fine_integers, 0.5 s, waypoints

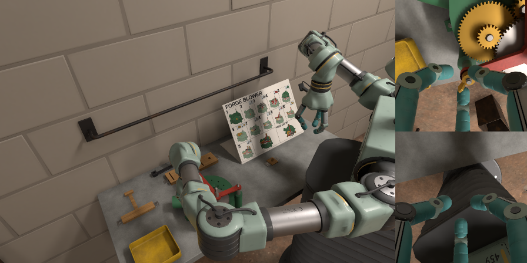R 264 -80 319, 0 0 -100, -93 -37 0, 29, tips 0 -23 146, 20 11 146, -20 11 146. L 530 307 137, 1 0 -100, -18 -98 0, 26, tips 0 18 147, 17 -10 147, -23 -10 149. Base. Camera 128 725 876, 51 -62 -59, -81 -57 -10
26430,-7969,31938,-25998,17603,-6,2929,0,-2262,14624,1963,1087,14619,-2001,1109,14609,53028,30738,13712,31254,-2778,112,2608,0,1848,14652,1682,-995,14693,-2316,-965,14878,0,0,0

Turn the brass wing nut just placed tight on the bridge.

26395,-7985,31950,-25987,17587,-3,2906,0,-2270,14624,1993,1056,14620,-2007,1119,14605,52797,30585,13662,31050,-4441,80,2382,0,2217,14746,1773,-1051,14727,-1414,-993,14579,3,-4,-2
